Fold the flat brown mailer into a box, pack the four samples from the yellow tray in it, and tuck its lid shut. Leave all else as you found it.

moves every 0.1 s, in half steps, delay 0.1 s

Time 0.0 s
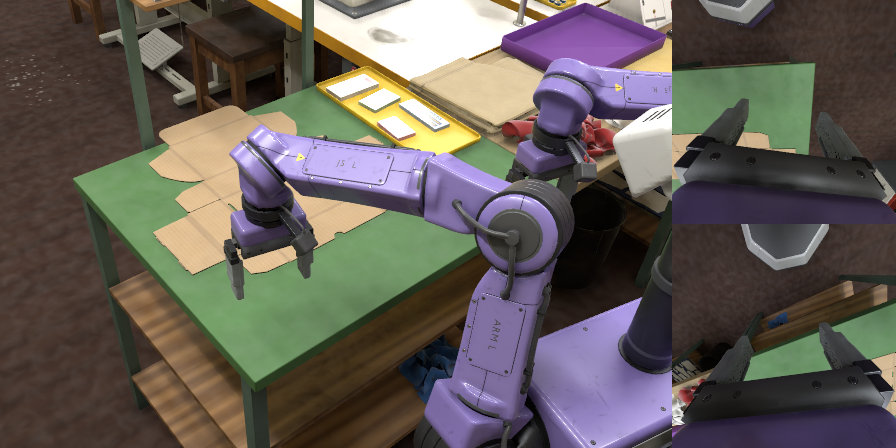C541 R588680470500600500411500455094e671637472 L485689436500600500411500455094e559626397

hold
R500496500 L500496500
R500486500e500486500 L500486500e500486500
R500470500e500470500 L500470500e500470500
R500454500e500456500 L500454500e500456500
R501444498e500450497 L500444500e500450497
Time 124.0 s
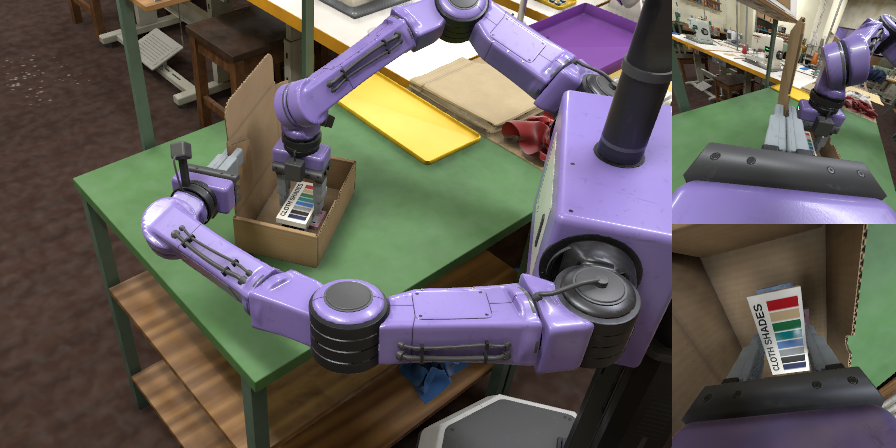C541 R493713511499600500596501470057e560634554 L466675498531505595595497469005e513662392

hold
L497502500500500500500
hold
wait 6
R500510500 L499502502500500500540
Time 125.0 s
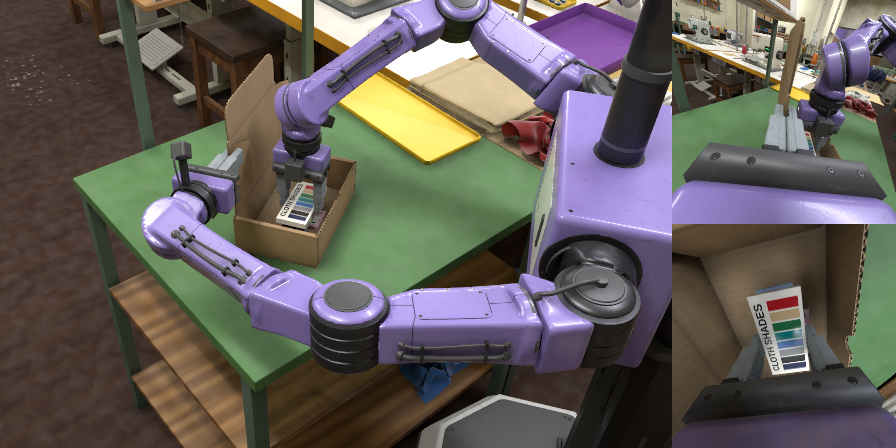C541 R493713511499600500596501470057e560634554 L466675498531505595595497469005e513662392

R500512500 L499502502500500500540
R500514500 L502504514499498502527
L504506527
L508506537
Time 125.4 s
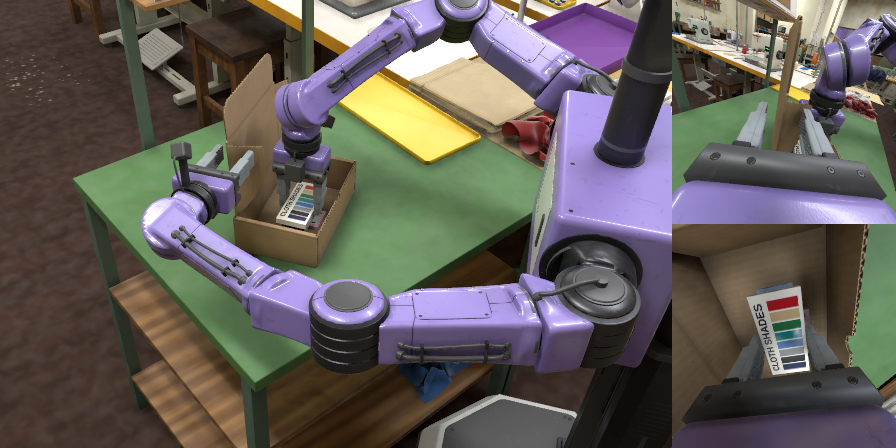C541 R493713511499600500595501470057e560634554 L466675499530506595595497470046e513662393

L507504536
L503502525498500499500
L500502513
hold
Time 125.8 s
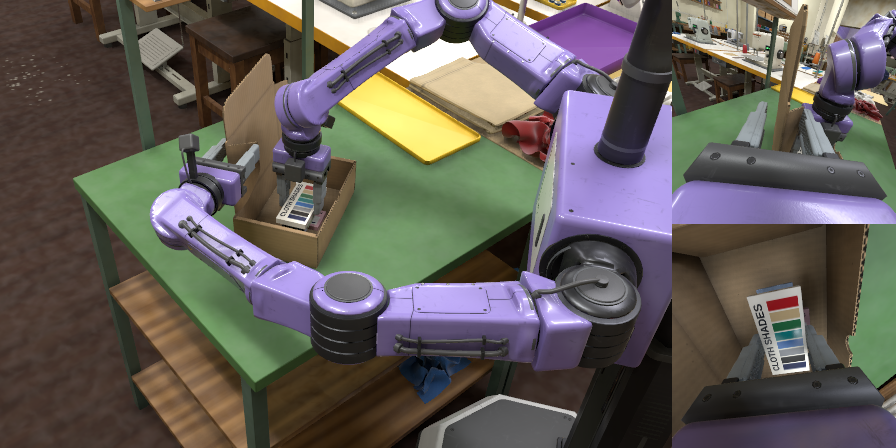C541 R493713511499600500595501470057e560634554 L468676504531506595595498470047e512662396

hold
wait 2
L498500499
L500500497
hold
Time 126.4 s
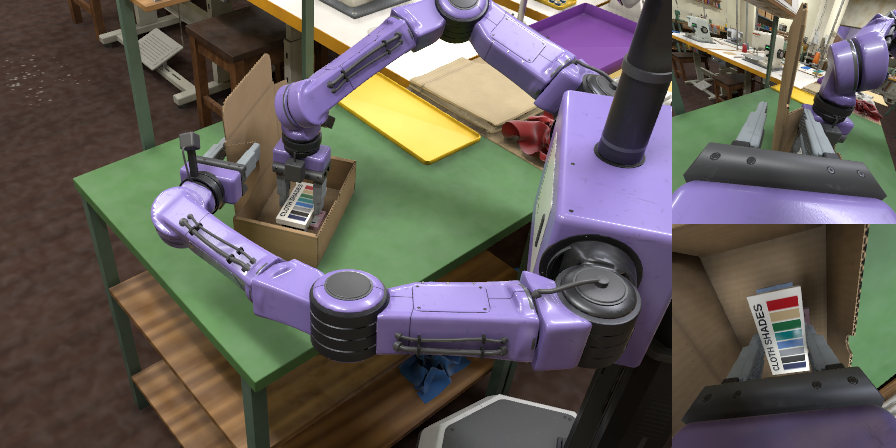C541 R493713510499600500595501470057e560634554 L468676504530506595595497470047e512662396

hold
hold
R500498503500500497537 L499502502500500500460
R500478503 L499502502500500500460
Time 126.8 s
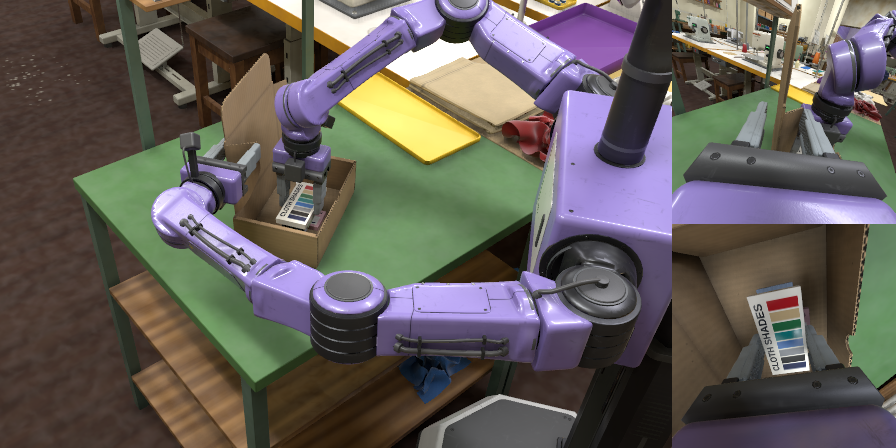C541 R493713511500600500596500470074e560634554 L468676504530506595595497470042e512662395

R499434504 L499500502500500500460
R504402508496502502500e527464511 L500500500500500500488
R514400534488506503500
R524420566476512504500 L500504500
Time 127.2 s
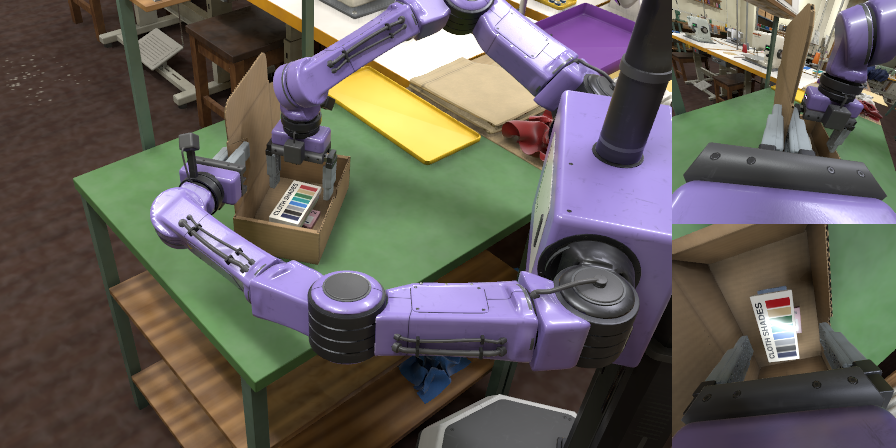C541 R493699513499600497595500469094e565628557 L468676504530506595595497470010e512662396

R533444593468518505500
R536458606465522505500
R536468608463522504500e595538586
R535468607462522503500 L502504501
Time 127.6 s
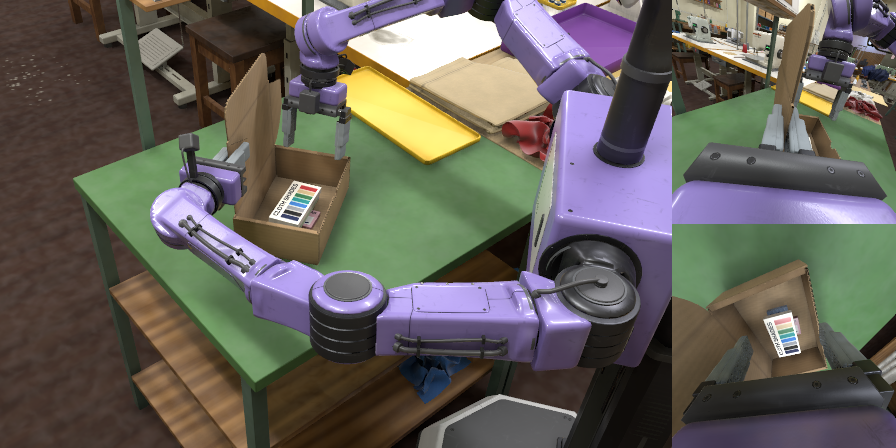C541 R499690530493597477591496458094e581631573 L468676504530506595595497470010e512662396

R529464608460526502500
R517456606457532499500
R497448597458538495500
R472444583460540489500
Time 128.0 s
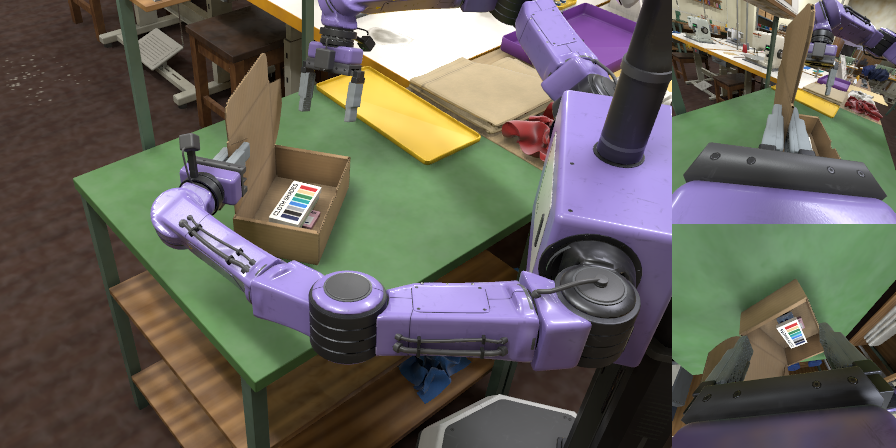C541 R503683547487589457583486446094e592636580 L468676504530506595595497470009e512662395

R437454562472530490500
R413470538485518493500
R417486495
R444494458498504499500e448498472
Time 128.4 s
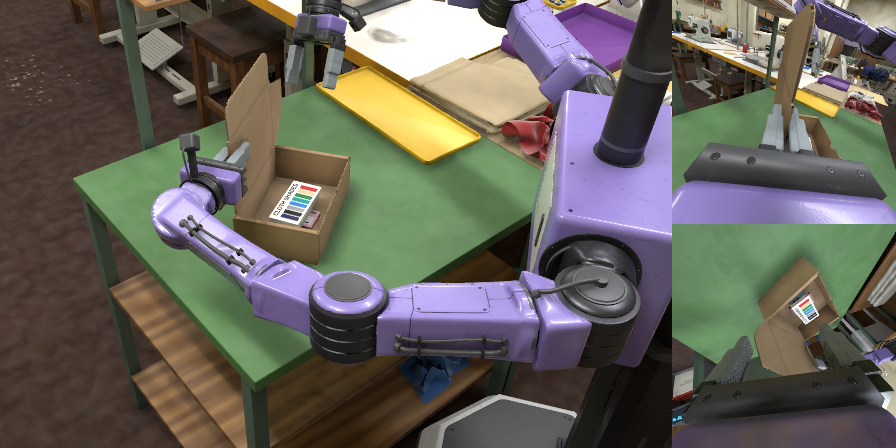C541 R490675557484582445571471436094e582636575 L468676504530506595595497470009e512662395

R488496444498508496500
R523496449498516490500
R541494458495526483500
R545492459493530479500
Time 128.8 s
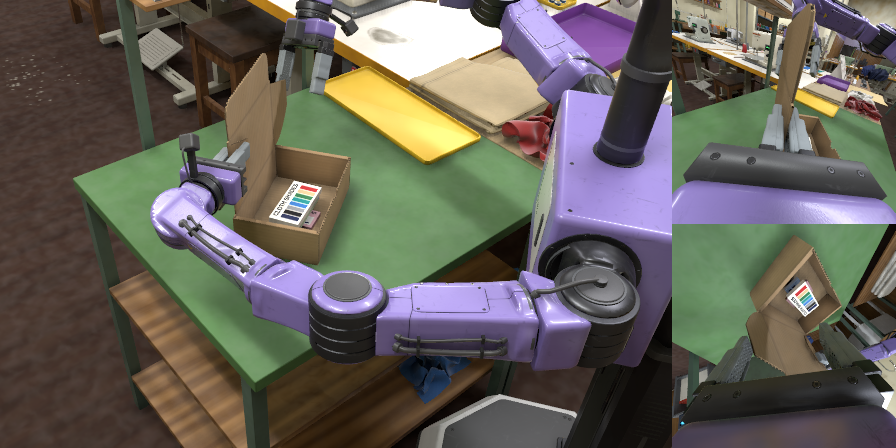C541 R490674549483582445566468432094e582635575 L468676504531506595595497469010e512662395

R542490454493530479500
R538492449495524483500
R531498445498506496500
R523504449502486507500
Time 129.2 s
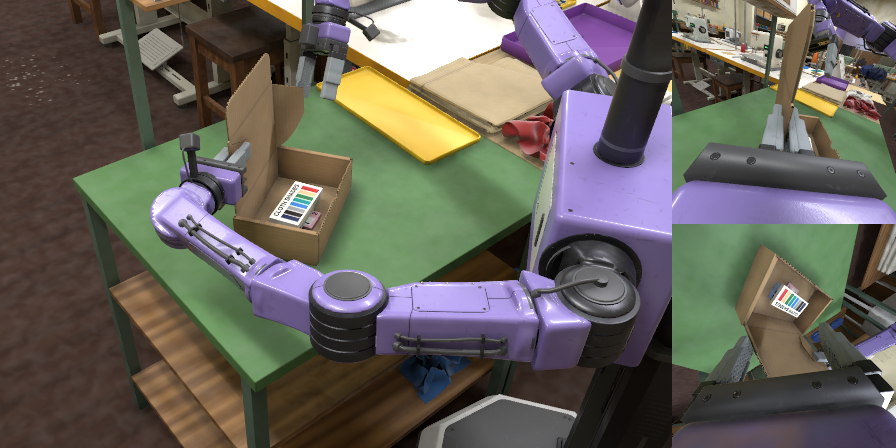C541 R498673541483582446549459423094e590632578 L468676504531506595595498469010e512662396

R517506460505472517500
R511508470507466521500
R508508481505464522500
R504508485505464522500
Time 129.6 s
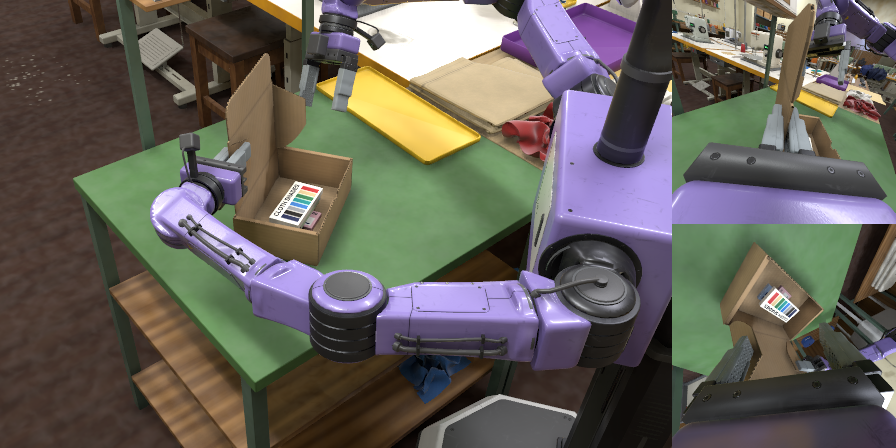C541 R501674534483582446564468430094e593632579 L468676504531506595595497469010e512662396

R502508491503476515500
R501504496
hold
hold
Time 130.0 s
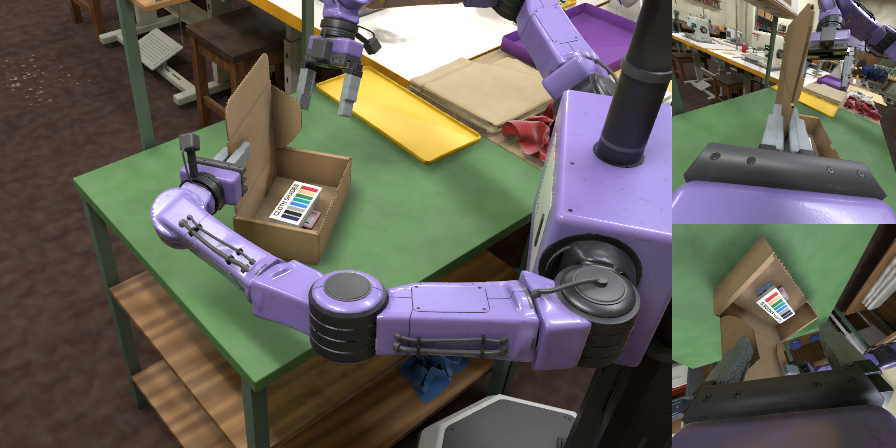C541 R502675532483582445575475439094e593634580 L468676504531506595595497469010e512662396

hold
hold
hold
R500500497
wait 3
R494500508500490503500
R489504514501484506500 L502504501500500503500
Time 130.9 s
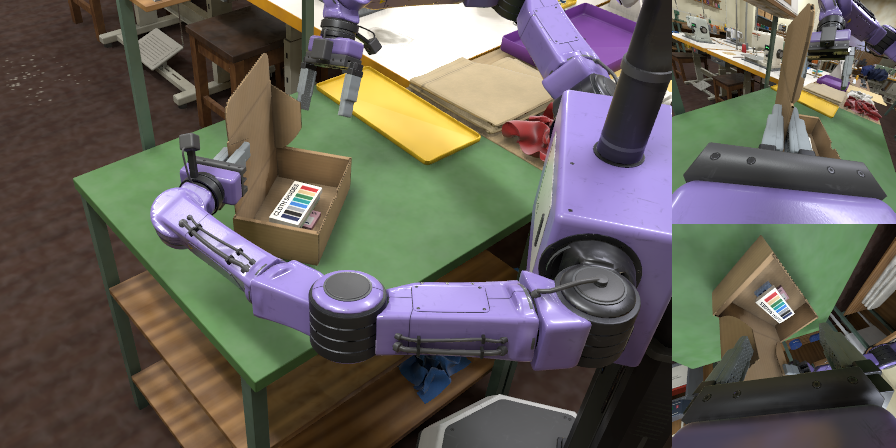C541 R502675532483582445575475439094e593634580 L468676504531506595595497469010e512662396

R500512513502480510500e498518506 L512506497503500515500
R519522505504482514500 L528508494506498531500
R536530500507480521500 L537512492510498542500
R538534500507478523500 L542516490511500544500
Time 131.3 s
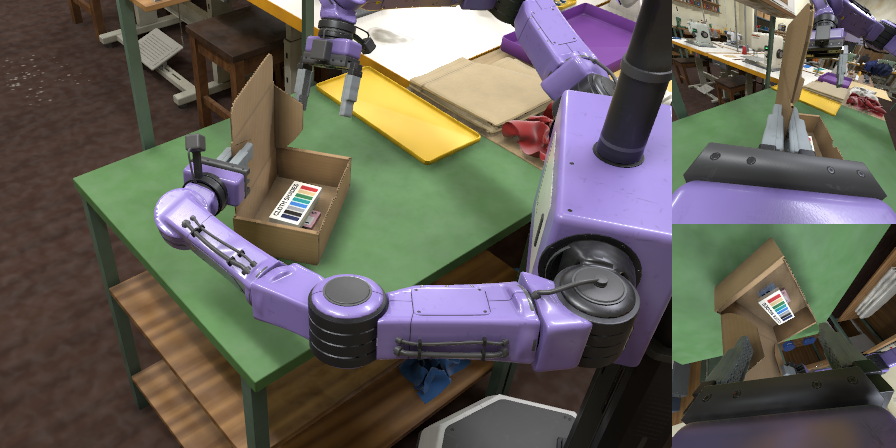C541 R503677534484582445584482448094e595637582 L471676503529507595595509470010e513661390

R537538502508476525500 L539520490511500544500
R533542503508474525500 L539524490511502544500
R530546504508474525500 L536526490511502544500
R527546504507476523500 L536530490511502544500
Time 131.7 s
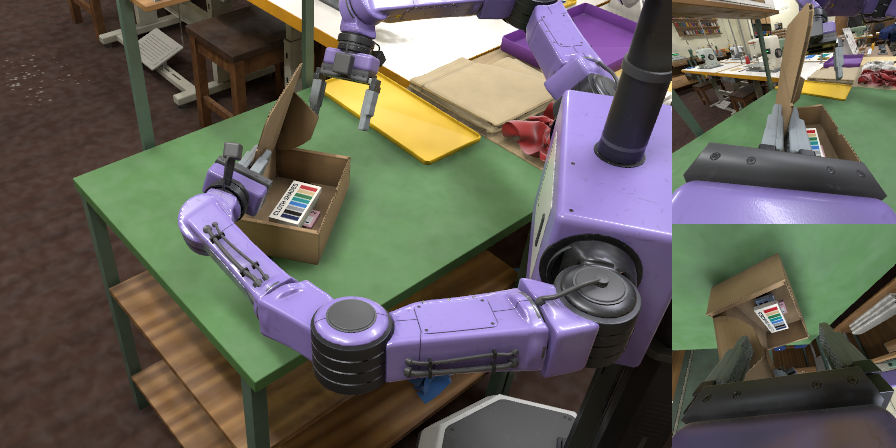C541 R509683534480582447591496459094e601642585 L477678502527508596590534472010e514662384

R523546500506486518500 L533532491511500544500e510528465
R520544498504494511500 L532534492512500543500e510536472
R515542494502502507500 L529536493512502543500
R512534497502504504500 L526538493510502542500
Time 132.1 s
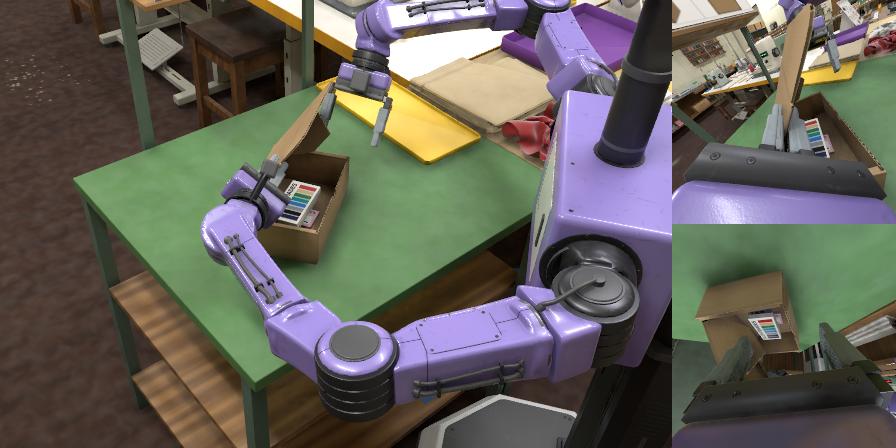C541 R514692534474581448595510469094e609648587 L485683500524509597574563476010e516667376

R505494522504502501500 L523536493510502539500
R496442543511500496500 L521534493509500533500
R483404540526496487500 L518532494507500529500
R471392517540496478500e423418469 L515530494507502526500
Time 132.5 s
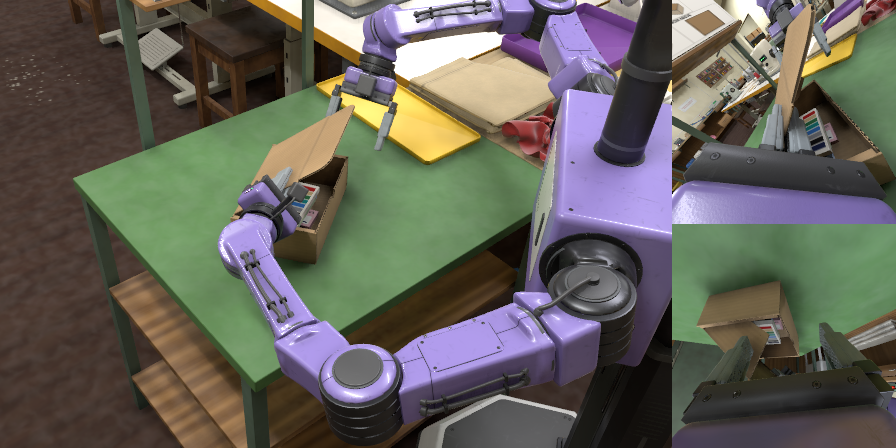C541 R515689539473583452594511468094e609645587 L489688499522509597556581480010e518672372

R461398484551494474500 L511524496505502517500
R455412457551496474500 L504514498502502507500
R453446427543496478500
R454480404534498483500
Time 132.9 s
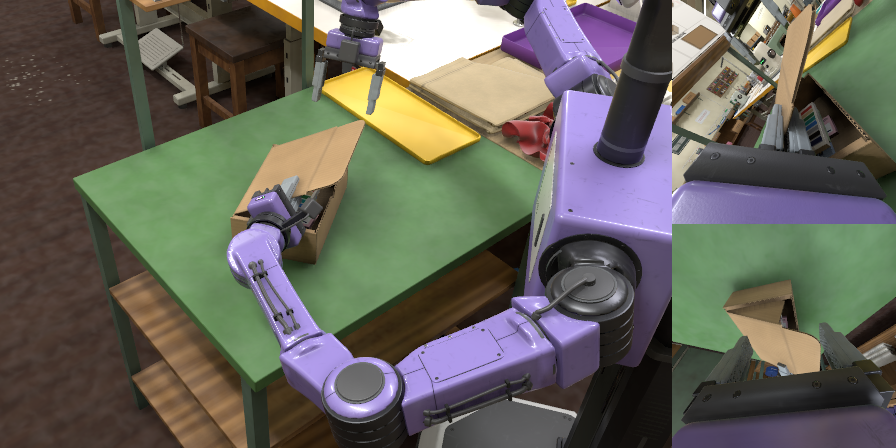C541 R509672536489597478596505474094e590627575 L491691498522509597546587482010e518674372

R455502390528500487500e404446405
R456508385524500489500e408460401
R457514384519500492500e415472398
R462518390512500494500e428484407
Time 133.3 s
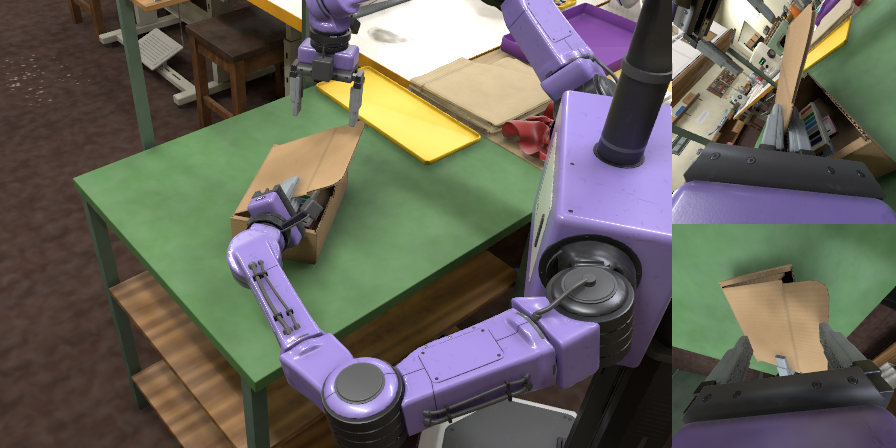C541 R502671519497600494597501475094e577619562 L491691498522509597546587482010e518674372

R476518424507500498500
hold
hold
R499500502
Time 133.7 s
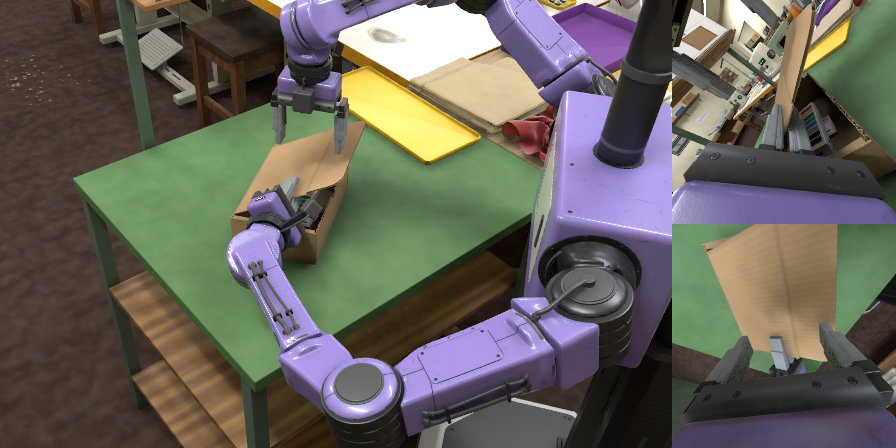C541 R497674504500600501597500475094e568617549 L491691498522509597546587482010e518674372

hold
R498504499
R500528500 L497502500499500494500
R500556503500498500500 L497500500499500492500
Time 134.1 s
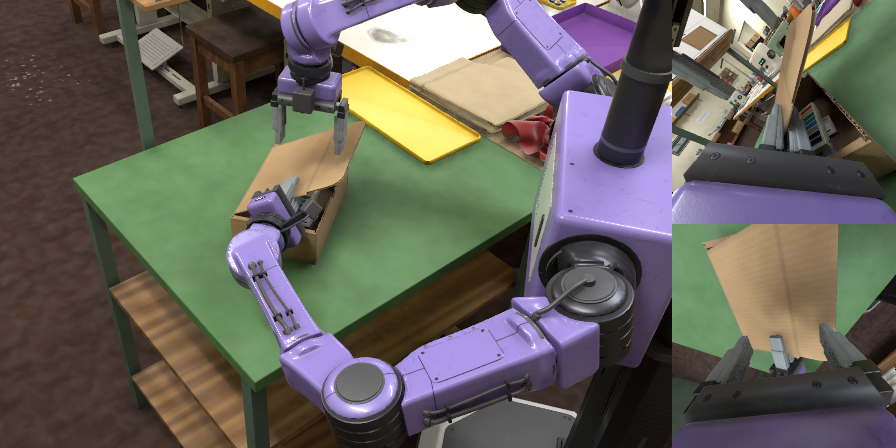C541 R497674504499600500597501475094e568617549 L491691498522509597546587482010e518674372

R500576503
R496578502500500503500
R477570507503500515500e490528515
R454558512507500529500e493524515 L502500501499500494500
